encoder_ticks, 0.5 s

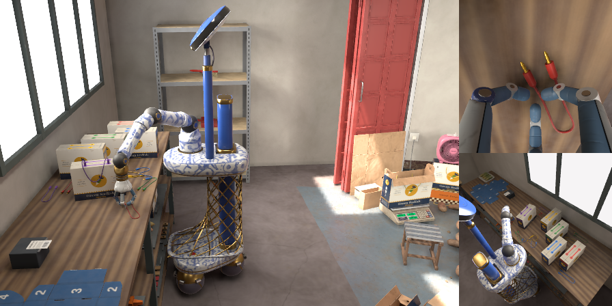R joints -52 62 8 64 -6 52 -92, 393 513 12, -1 7 -100, -87 48 4, 20, tips 0 -18 133, 15 9 133, -16 9 133. Torso joints 573. Base. Camera -38 2438 1039, -6 -93 -36, -100 6 -1
1459,2751,2142,2775,1979,2636,1003,20,0,-18,133,15,9,133,-16,9,133,573,0,0,2048

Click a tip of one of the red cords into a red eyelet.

1459,2766,2142,2772,1976,2622,1003,20,0,-19,133,16,10,133,-16,9,133,573,0,0,2048
